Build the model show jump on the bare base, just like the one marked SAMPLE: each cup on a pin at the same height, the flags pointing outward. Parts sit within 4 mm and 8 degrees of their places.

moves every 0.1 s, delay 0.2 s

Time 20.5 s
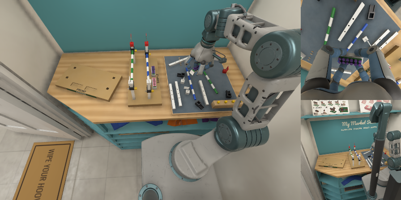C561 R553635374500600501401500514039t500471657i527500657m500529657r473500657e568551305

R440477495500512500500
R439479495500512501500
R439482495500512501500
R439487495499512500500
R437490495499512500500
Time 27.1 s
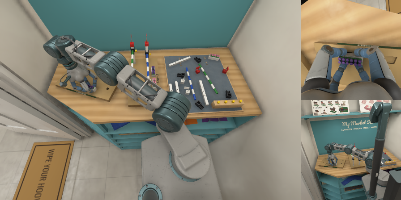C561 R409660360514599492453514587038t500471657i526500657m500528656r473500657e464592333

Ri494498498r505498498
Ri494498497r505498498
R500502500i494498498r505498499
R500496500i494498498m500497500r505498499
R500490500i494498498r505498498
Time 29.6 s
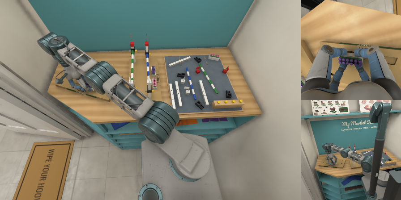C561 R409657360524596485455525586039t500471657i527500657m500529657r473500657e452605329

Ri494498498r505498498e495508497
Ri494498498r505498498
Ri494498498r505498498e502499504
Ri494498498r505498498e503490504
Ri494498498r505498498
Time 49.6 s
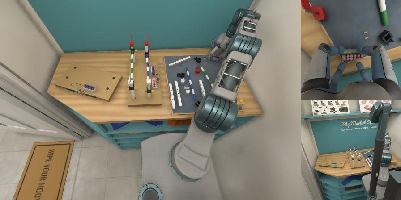C561 R610661429496599513452487587056t500463658i537500658m500538658r462500657e585588355

hold
hold
Rt500506500i495500500m500494500r505500500
hold
Rt500506500i495500500m500494500r505500500
Rt500506500i495500500m500494500r505500500
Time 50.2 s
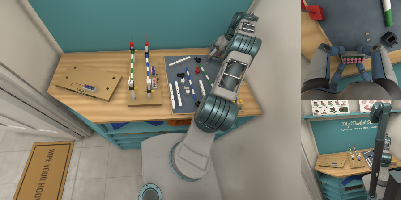C561 R610663429496599513452487587051t500465658i536500658m500535658r464500657e585588355

Rt500506500i495500500m500494500r505500500
Rt500506500i495500500m500494500r505500500
Rt500501500i495500500m500494500r501500500
Rt500503499i497500499m500496498r503500499
Rt500505497i494500497m500492496r507500497
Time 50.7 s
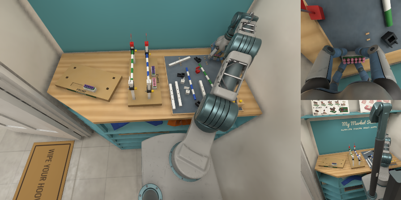C561 R610663429497599513452487587036t500473658i529500658m500528659r470500658e585588355

Rm500493496
Rt500505498
hold
R500499500t500504499m500494498
R500498500
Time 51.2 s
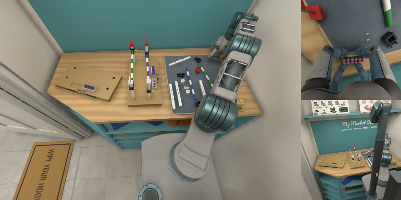C561 R610663429496599513452487587035t500474657i528500657m500527657r471500657e585588355

R500495500
R500492500
R492489498499500500500e499494497
R479487495496501499500
R465484491493505498500
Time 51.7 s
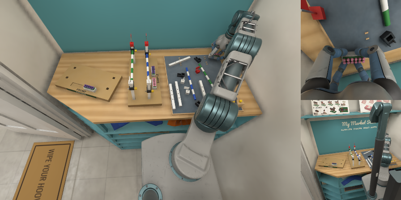C561 R609660428497599512452487587035t500473657i528500657m500527657r471500657e584587354

R451480489490511498500
R443477485491515498500
R439476483495516499500
R438475482498516500500
R438475482499516500500
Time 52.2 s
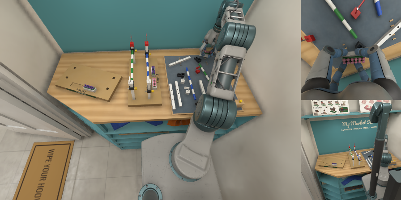C561 R584649422500600501470499595035t500473657i528500657m500527657r471500657e567573352

R438475483499516500500
R438475483500515500500
R439475483500515501500
R439475483499515501500
R439475483499514500500
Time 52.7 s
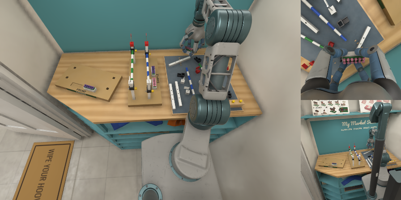C561 R551636413501600501499499600035t500473657i528500657m500527657r471500657e550559341

R438476483499512500500
R438478482499509501500
R438481482500505501500
R438484483500500500500
R436487482499494500500
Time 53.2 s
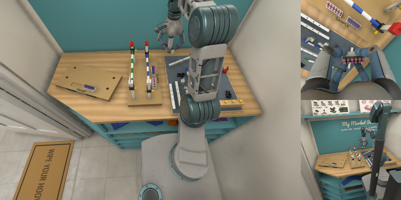C561 R518624403500600500518499598035t500473657i528500657m500527657r471500657e535554333

R435491482499489500500
R436494482500486500500e474503499
R436498482500485500500
R436502483500485501500
R435506482500485501500
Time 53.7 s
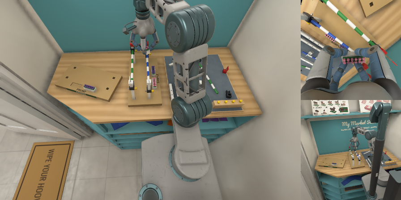C561 R484619393501600500499500600035t500473657i528500657m500527657r471500657e519555331

R435509482500486500500
R436510482500487500500
R436511482500487501500
R437512482500488501500
R437512483500489501500
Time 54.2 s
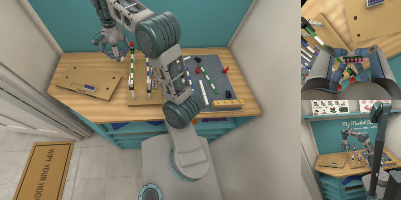C561 R449624384501600500473501596035t500473657i528500657m500527657r471500657e499560332

R435512483501489501500
R436511482502490503500
R437511481504493504500
R438512482504495505500
R439519483506497505500
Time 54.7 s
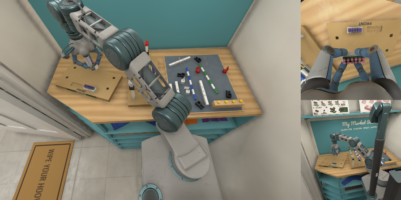C561 R414630374498600502456497590035t500473657i528500657m500527657r471500657e473573330

R446531485508500505500
R459539488508501503500
R477543494507501500500
R491537500504500498500
R498523501502500497500
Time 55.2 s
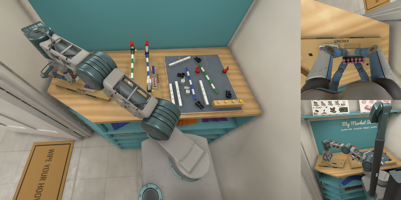C561 R390645367492599511455486588035t500473657i528500657m500527657r471500657e456583321

R500510501500500497500
hold
hold
hold
hold
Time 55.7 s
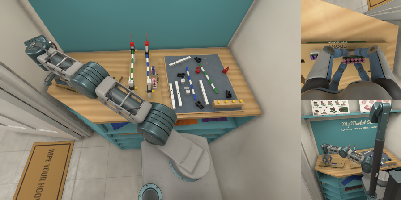C561 R389654367496599513454487588035t500473657i528500657m500527657r471500657e449590318

hold
hold
hold
R502502501504502504500e519474504
R503505500507503508500
R505505499505502509500
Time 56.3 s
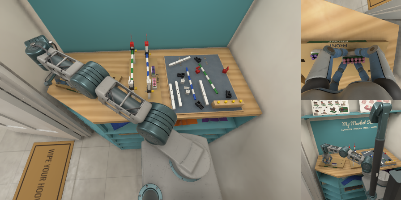C561 R389653367496599513454487588035t500473657i528500657m500527657r471500657e449590318

R502507497503501506500
R500508498502500503500
R501506500
R502503499
R502501497499500500500
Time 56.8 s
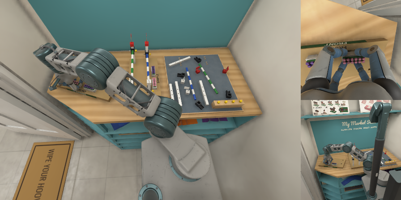C561 R390657367486597522458474587035t500473657i528500657m500527657r471500657e460577319

R500501498497500497500
R498502502495500493500
R497504503495500492500
R498503502495500494500
hold
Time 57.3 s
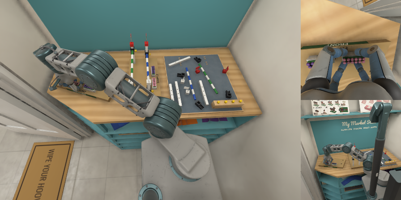C561 R389659366493598517457481588035t500474657i528500657m500527657r471500657e454584319

R500500501
hold
hold
hold
Rt500502499i497500499m500497499r503500499
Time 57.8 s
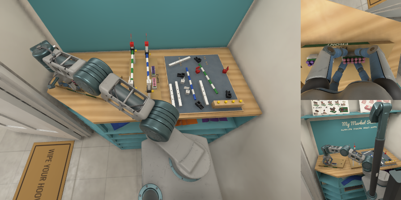C561 R389659367496599514456486589035t500473657i528500657m500527657r471500657e452588320

Rt500499500i499500500m500499500r499500500
Rt500498500i502500500m500502500r498500500
Rt500496500i504500500m500504500r496500500
Rt500491500i509500500m500509500r492500500
Rt500490500i509500500m500509500r491500500
Rt500494500i504500500m500506500r496500500
Rt500496500m500502500
R500497500r502500500
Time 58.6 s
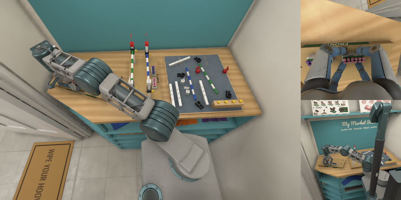C561 R389659367496599514457486589050t500466657i536500657m500535658r464500657e452588320

R500491500
R507482498t500501500
R518475495499500499500
R532477493497500499500
R543488489493500498500
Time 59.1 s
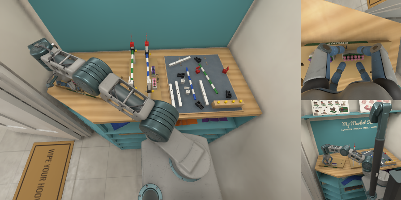C561 R391654366496599514456486589055t500463657i537500657m500537658r464500657e455582319

R547497488491500498500
R541502489492500498500
R529504491494500498500
R517503494495500498500
R508501498
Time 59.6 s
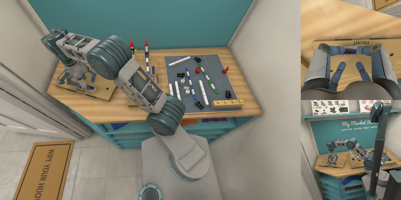C561 R410650361498600505456495590054t500463657i537500657m500537658r464500657e471568322

hold
hold
hold
Rt500497501i505500502m500503501r495500502
R500500500t500484504i522500504m500516504r478500505
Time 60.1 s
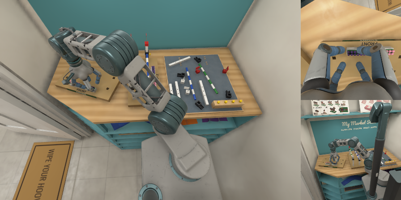C561 R415650359500600500456500590054t500463657i537500657m500537658r464500657e474567323

Rt500468505i559500498m500537505r441500499
Rt500456501i570500488m500547500r430500488
Rt500460497i561500482m500543496r439500481
Rt500474495i534500485
Rt500487496i517500489r482500489
Rt500495498i511500491r491500493
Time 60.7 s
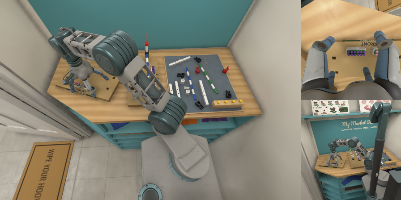C561 R415650359500600500456500590152t500414660i609500650m500585660r392500650e474567323

Ri507500494r492500494
R500495500t500512500i505500495m500489499
R500485500
R500470500501501502500t500512500m500489500
R501454500501501504500t500511500m500489500
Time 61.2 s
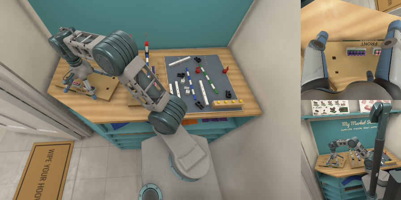C561 R415649359500600500456500590156t500413658i623500639m500588658r377500639e475566322

R508443499502501505500t500512500m500488500
R518440498502502505500t500512500m500489500
R533447496502503505500t500511500m500489500
R549460495502503505500t500511500m500489500
R561472493501504505500t500511500m500489500
